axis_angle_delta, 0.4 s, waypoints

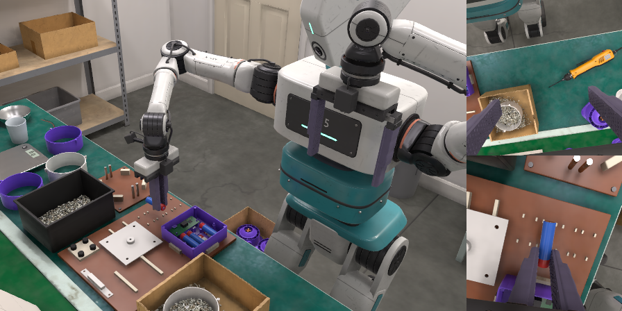R 353 -364 67, 0 0 -100, -99 -14 0, 17. L 321 169 448, 0 0 -100, 0 100 0, 128. Base. Camera 997 519 928, -61 -57 -54, -69 72 3

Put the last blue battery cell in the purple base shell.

right position: -0.5 3.1 1.8; rotation: 0.00 0.01 1.00 44.6; gripper: 0.0
left position: 0.0 0.0 0.0
base: 0.0 0.0 0.0
